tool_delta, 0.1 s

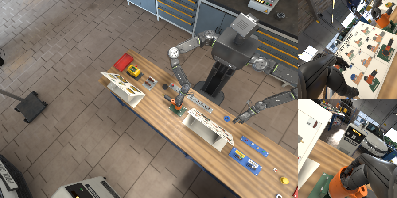R 125 1388 463, 8 98 -16, -75 -4 -66, 5, tips 12 27 104, 13 52 105, 6 37 57, -8 34 51, -18 34 45. L 566 1330 287, -22 94 -26, 85 31 43, 58, tips 12 -4 105, 20 -74 106, 5 -75 106, -8 -34 56, -18 -33 50. Base. Camera 1548, -11 93 35, 99 12 0

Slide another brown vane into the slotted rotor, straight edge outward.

R500500500500500500501t500500500i500500500m500499503r499500503l500500503 L500500500500500500501t500500500i500500500m500500500r500500500l500500500 B500500500
